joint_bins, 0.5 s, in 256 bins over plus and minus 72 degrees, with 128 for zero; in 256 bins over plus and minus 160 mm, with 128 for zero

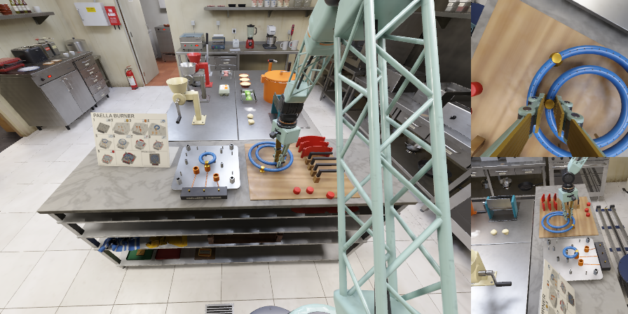R joints 4 41 108 -1 31 -113, 768 -50 55, -1 -1 -100, 94 33 -1, 22. Torso joints 169. Camera 65 208 725, 74 -2 -67, -3 -100 0

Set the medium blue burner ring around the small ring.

118 121 127 129 136 158 0 128
